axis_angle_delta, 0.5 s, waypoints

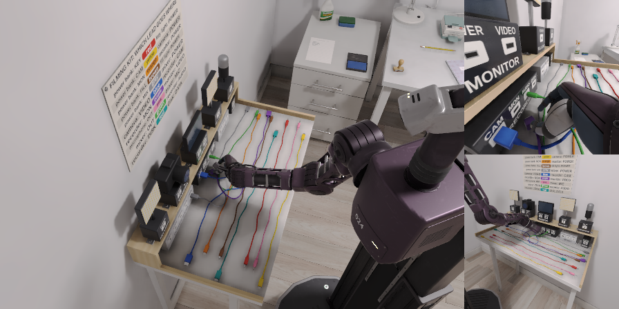R 280 -581 824, 49 -41 -77, -65 -76 0, 10, tips 13 23 104, 13 55 105, 6 36 62, -8 34 55, -18 33 50. Base. Camera 555 289 2048, -22 -58 -78, -93 36 0

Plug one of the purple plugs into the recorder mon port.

position: 0.1 0.9 0.5; rotation: 0.42 -0.26 -0.87 18.8; gripper: 0.8; thumb: 0.0 0.1 0.0; index: 0.0 -0.1 0.0; middle: 0.0 0.1 0.0; ring: 0.0 0.0 0.0; little: 0.0 0.0 0.0
base: 0.0 0.0 0.0
